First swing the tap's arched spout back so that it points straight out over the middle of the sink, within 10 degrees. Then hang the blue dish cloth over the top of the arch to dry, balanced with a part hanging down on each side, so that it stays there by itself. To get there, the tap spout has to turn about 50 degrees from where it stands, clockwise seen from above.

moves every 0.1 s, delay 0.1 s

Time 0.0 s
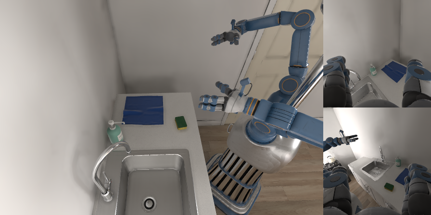C548 R592626495433507426430528566115t500428616i515570617m485570617e685595490 L546610368419509558558513580115t500572616i515429617m485429617e661627316

hold
Le502497503
Le505491508
Le506488511
Le506487512
Le506487512
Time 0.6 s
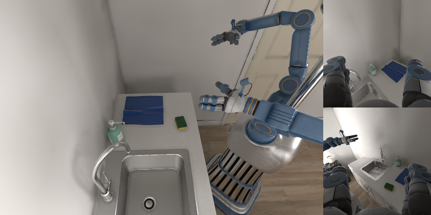C548 R592626495433507426430528566115t500428616i515570617m485570617e685595490 L546610368419509558558513580115t500572616i515429617m485429617e663624319

Le505487513
L497502499500498499500t500497500i500505500m500505500e503486513
L489506499501494497500t500490500i500510500m500510500e498485512
L480512499502490495500t500488500i500512500m500512500e491481512
L473516498502486493500t500489499i500511499m500511499e486476514
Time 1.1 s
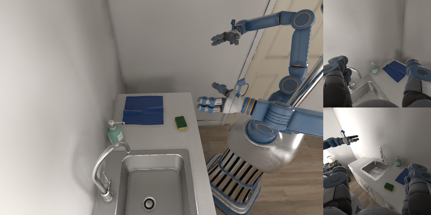C548 R592626495433507426430528566115t500428616i515570617m485570617e685595490 L543612368416511552553510584108t500567617i515436618m485436618e665616326

L469517497503484492500t500490499i500511499m500511499e481472517
L469518498503484492500t500489500i500511500m500511500e477471520
L469518498503484492500t500488500i500512500m500512500
L469517497503483492500t500488500i500512500m500512500
L469517497502483491500t500488500i500511500m500511500
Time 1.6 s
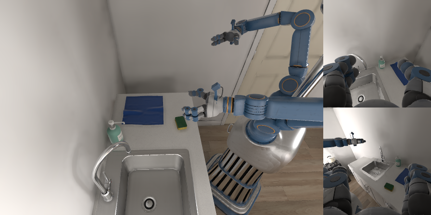C548 R592626495433507426430528566115t500428616i515570617m485570617e685595490 L525621367406523527527499596076t500550616i515452617m485452617e653601336

L469518498502484491500t500497500i500503500m500503500
L469517498503484492500t500499500i500501500m500501500
L470517498503484493500t500497500i500503500m500503500
L471517497502484493500t500493499i500505499m500505499
L470517497502484492500t500497500i500503500m500503500
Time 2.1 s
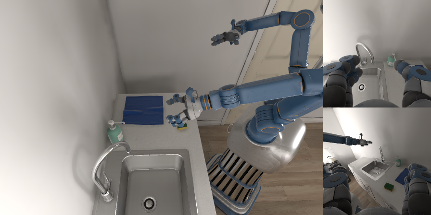C548 R592626495433507426430528566115t500428616i515570617m485570617e685595490 L508631366407537499495493600062t500543616i515459617m485459617e633586356

L468518497503484492500t500496500i500504500m500504500e456497520
L468518497503484492500t500500501i500501500m500501500
L469518497503484491500t500500501
L470518497503484491500t500501500
L470518498503484492500i500499500m500499500
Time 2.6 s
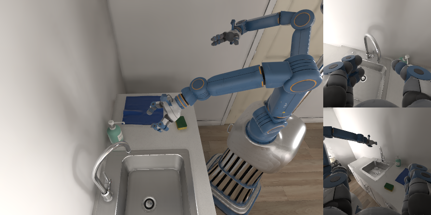C548 R592626495433507426430528566115t500428616i515570617m485570617e685595490 L490641364419553474464491593055t500540616i515462617m485462617e608586364

L469517498503483492500
L468517498503484492500
L468518497502484492500
L469518497502484493500
L471516498502485493500
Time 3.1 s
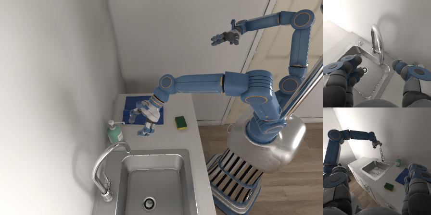C548 R592626495433507426430528566115t500428616i515570617m485570617e685595490 L472652363441567455436495576056t500540616i515461617m485461617e580599364

L474514498502487494500
L479511498502490495500
L486507498501493497500
L494503498500496499500
hold
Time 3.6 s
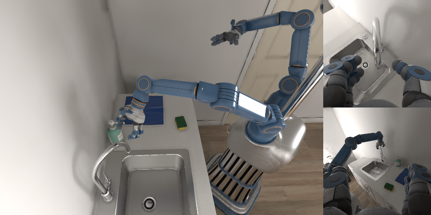C548 R592626495433507426430528566115t500428616i515570617m485570617e685595490 L461658362458574447421500562056t500540616i515461617m485461617e559618371

hold
hold
L500499499
hold
L500499499
hold
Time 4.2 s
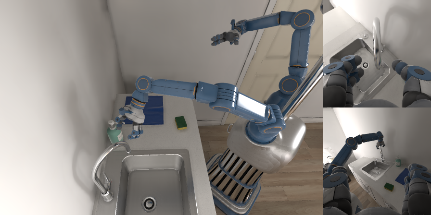C548 R592626495433507426430528566115t500428616i515570617m485570617e685595490 L461658362458573446421500562056t500540616i515461617m485461617e559619372

L501499499
hold
hold
L495508494t500499500i500501500m500501500
L490516488t500493500i500506500m500506500
L488520485t500488500i500512500m500512500
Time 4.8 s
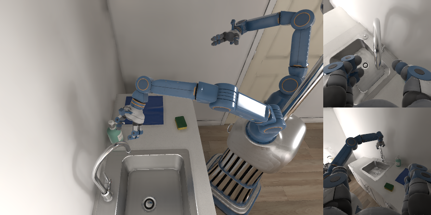C548 R592626495433507426430528566115t500428616i515570617m485570617e685595490 L460659361458573446421500562056t500540616i515461617m485461617e558620372

L488520486500501500500t500488500
L489518487t500487500i500512500m500512500
L492514489t500488500i500512500m500512500
L495508494t500498499i500501500m500501500
Lt500494497i500505498m500505498
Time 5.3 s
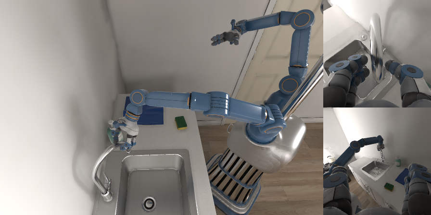C548 R592626495433507426430528566115t500428616i515570617m485570617e685595490 L454670354458573447422500562028t500525616i515475618m485475618e553629371

Lt500496500i500504500m500504500
L502499499500501500500t500497499i500503499m500503499
L506499494500505500500t500495498i500505498m500505498
L511499489500511500500t500491494i500507496m500507496
L516499484500515500500t500491495
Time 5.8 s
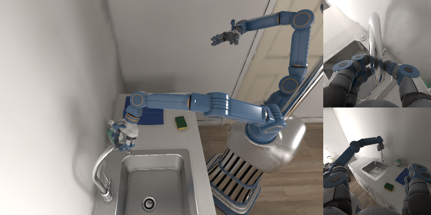C548 R592626495433507426430528566115t500428616i515570617m485570617e685595490 L454670353456573448424500565019t500521615i515479617m485479617e555627368

L519499480500517500500
L518498479500518500500i500506498m500506498
L516498479501519500500
L514498478501519500500
L513499476501519500500
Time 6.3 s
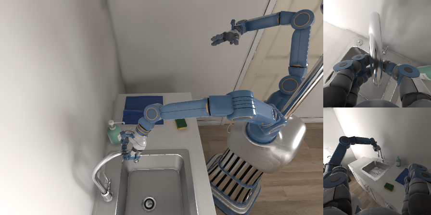C548 R592626495433507426430528566115t500428616i515570617m485570617e685595490 L463671342442573465449500586016t500519614i515480616m485480616e569612354

L512499475500519500500
L510499475500518500500
L507499476501517500500
L506499477501517500500
L504499481500514500500
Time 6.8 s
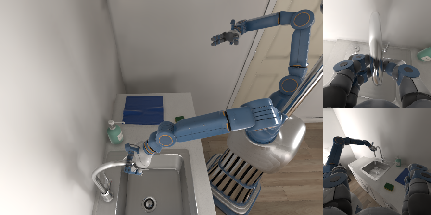C548 R592626495433507426430528566115t500428616i515570617m485570617e685595490 L468671329433573487481500598016t500520614i515481616m485480616e579611341

L503499485500509501500
L503498492500505501500
hold
hold
L502499500501500500500
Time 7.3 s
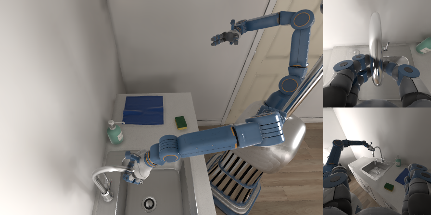C548 R592626495433507426430528566115t500428616i515570617m485570617e685595490 L468671323432573497497501600017t500520614i516480616m485480616e581616333

hold
Lt500494497i500505498m499505498
L502498500t500498499i500502499m500502499
L503498500t500501500i500499500m500499500
L503497500t500501500m500499500
L505495500t500502500i500498500m500498500
L512487500t500502500i500498500m500498500
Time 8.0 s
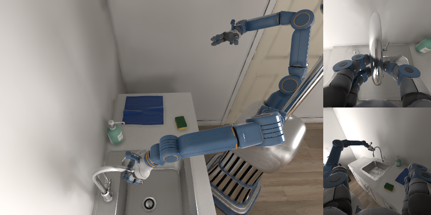C548 R592626495433507426430528566115t500428616i515570617m485570617e685595490 L469670323432573498497500600020t500521615i516479617m485479617e582616332

L520479502t500506500i500494500m500494500
L525476508t500513500i500488500m500488500
L526479517500500499500t500517501i500484501m499484501
L519494531499500498500t500515501i500485501m499486501
L510509543499500498500
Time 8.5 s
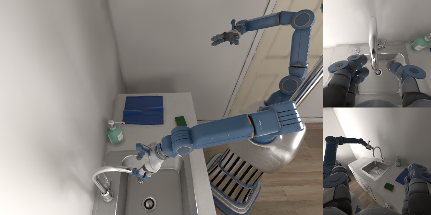C548 R592626495433507426430528566115t500428616i515570617m485570617e685595490 L480660326432573497496500600039t500532615i516470617m485470617e592605337

L503518548499500498500m500494500
L499523547499501498500
L498524546499501498500
L499524545499500498500t500501500
L499523546499500498500
